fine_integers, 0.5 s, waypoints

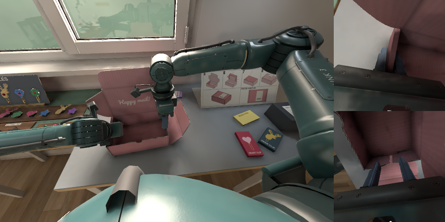R 399 -86 80, -1 0 -100, 100 -5 -1, 43. L 441 116 26, 60 -2 -80, -5 -100 -1, 15. Base. Head -15 45. Camera 107 -21 429, 68 -18 -71, -26 -97 0
39908,-8610,8049,-22663,-21661,191,4346,44098,11572,2594,29705,-762,9916,1474,0,0,0,-2609,7835

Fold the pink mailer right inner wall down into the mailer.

40394,-12808,14748,-28771,-13322,-3492,5975,44347,11600,2286,29621,-707,10315,654,-34,10,3,-2603,7826
